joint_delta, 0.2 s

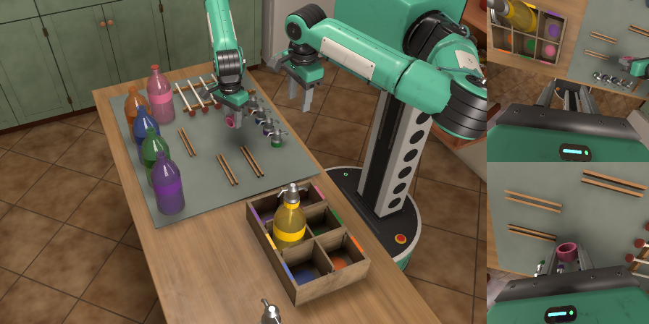R joints 91 26 -105 101 -91 72 52, 556 -55 102, 0 7 -100, 38 -92 -7, 37. L joints 114 49 -94 118 -70 94 73, 479 201 340, 0 -1 -100, 7 -100 1, 50. Torso joints 701. Base. Camera 979 984 1055, -28 -64 -71, -91 42 -2

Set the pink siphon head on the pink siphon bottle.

R504501504500508516657490 B500500500
